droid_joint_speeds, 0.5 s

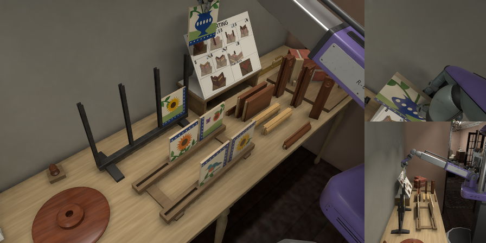R joints -13 110 288 -1 -74 -1, 859 196 511, -2 -3 -100, 97 23 -3, 3, tips 15 36 121, 22 54 121, 5 55 122, -8 29 70, -16 29 62. Torso joints 708. Base. Camera -88 702 904, 67 -30 -68, -40 -92 0

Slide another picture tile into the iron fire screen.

[0.01, -0.01, 0.009, 0.00, 0.02, -0.01, 1.00, 0.000, 0.000, 0.000, 0.000, 0.000, 0.000, 0.000, 0.000, 0.000, 0.000, 0.000, 0.000, 0.000, 0.000, 0.000, 0.000, 0.000, 0.000, 0.000]
